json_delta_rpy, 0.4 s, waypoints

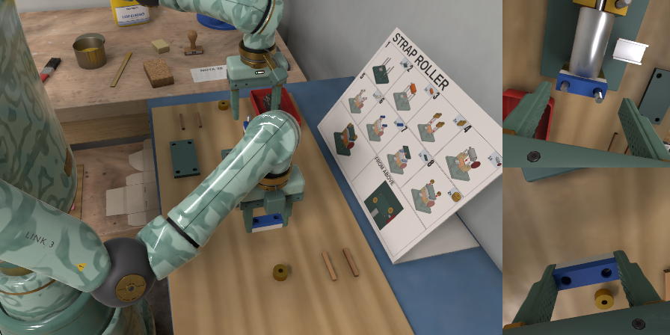R 488 -148 65, 1 0 -100, 100 0 1, 57. L 518 74 155, 1 -1 -100, -100 1 -1, 72. Base. Camera 330 -609 686, 19 69 -70, 97 -23 3

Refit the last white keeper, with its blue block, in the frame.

{"right": {"position": {"x": 9.2, "y": 38.9, "z": 90.0}, "rotation": {"roll": 0.0, "pitch": 0.1, "yaw": -0.5}, "grip": 0.42}, "left": {"position": {"x": -77.8, "y": 18.5, "z": 20.0}, "rotation": {"roll": 0.0, "pitch": 0.6, "yaw": 0.0}}, "base": {"forward": 0.2, "left": 0.5, "turn_left": -0.1}}
